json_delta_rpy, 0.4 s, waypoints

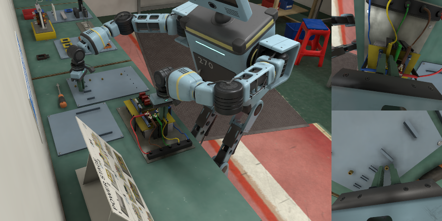R 531 -545 17, 0 0 -100, 75 66 0, 18. L 403 -16 89, -1 -3 -100, 96 -28 0, 8. Base. Camera 1088 751 911, -53 -59 -61, -76 65 3

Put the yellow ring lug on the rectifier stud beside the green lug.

{"right": {"position": {"x": 0.0, "y": 0.2, "z": 0.1}}, "left": {"position": {"x": -0.3, "y": 0.1, "z": -4.7}, "rotation": {"roll": 1.3, "pitch": -0.4, "yaw": 0.0}, "grip": 0.00}}
